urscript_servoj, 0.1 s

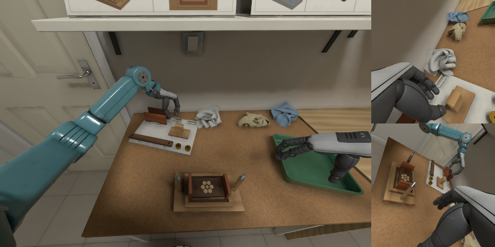R joints 80 82 -54 126 108 -67 -22, 413 -265 192, 0 0 -100, 42 91 0, 96, tips 15 -12 123, 21 106 124, 4 106 125. L joints 74 28 -41 77 66 -81 5, 634 159 129, -19 -16 -97, -85 52 8, 24, tips 15 -28 124, 21 -66 126, 4 -66 125. Torso joints 201. Base. Head 11 43. Camera 196 15 499, 72 13 -68, 18 -98 0
servoj([1.3878, 1.4281, -0.9482, 2.2077, 1.8916, -1.1748, -0.3875]) # right
rq_move(0) # right
set_thumb([0.015, -0.012, 0.123]) # right
set_index([0.021, 0.106, 0.124]) # right
set_middle([0.004, 0.106, 0.125]) # right
servoj([1.2955, 0.4927, -0.7114, 1.3468, 1.1576, -1.4205, 0.0883]) # left
rq_move(192) # left
set_thumb([0.015, -0.028, 0.124]) # left
set_index([0.021, -0.066, 0.126]) # left
set_middle([0.004, -0.066, 0.125]) # left
set_torso([0.201])
set_base([0.000, 0.000, 0.0000])
set_head([0.1839, 0.7528])

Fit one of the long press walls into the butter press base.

servoj([1.3015, 0.5294, -0.7171, 1.3467, 1.0625, -1.3900, 0.1590]) # left
set_base([0.000, 0.000, 0.0001])
